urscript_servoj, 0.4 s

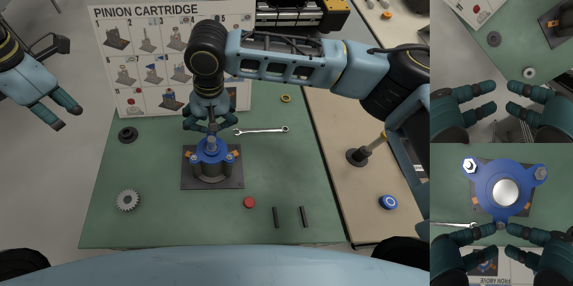R joints 83 18 -86 99 83 -92 -15, 417 3 105, 0 0 -100, -9 100 0, 12, tips 19 -14 109, 19 14 109, -19 12 108, -19 -12 108. L joints 88 76 -70 126 -80 105 -76, 372 287 216, 0 0 -100, -60 -80 0, 14, tips 19 15 109, 19 -15 109, -19 -14 109, -19 14 109. Torso joints 661. Base. Camera 120 0 544, 49 -1 -87, -3 -100 0
servoj([1.4435, 0.3127, -1.5074, 1.7251, 1.4558, -1.6113, -0.2597]) # right
rq_move(228) # right
set_thumb([0.019, -0.014, 0.109]) # right
set_index([0.019, 0.014, 0.109]) # right
set_middle([-0.019, 0.012, 0.108]) # right
set_ring([-0.019, -0.012, 0.108]) # right
servoj([1.5307, 1.3249, -1.2215, 2.1919, -1.3945, 1.8268, -1.3295]) # left
rq_move(224) # left
set_thumb([0.019, 0.015, 0.109]) # left
set_index([0.019, -0.015, 0.109]) # left
set_middle([-0.019, -0.014, 0.109]) # left
set_ring([-0.019, 0.014, 0.109]) # left
set_torso([0.661])
set_base([0.000, 0.000, 0.0000])

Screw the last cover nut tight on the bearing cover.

servoj([1.4565, 0.2711, -1.5243, 1.7210, 1.4617, -1.6007, -1.1428]) # right
set_middle([-0.019, 0.013, 0.108]) # right
set_ring([-0.019, -0.014, 0.109]) # right
set_middle([-0.019, -0.014, 0.108]) # left
set_ring([-0.019, 0.014, 0.108]) # left
set_base([0.000, 0.000, -0.0001])
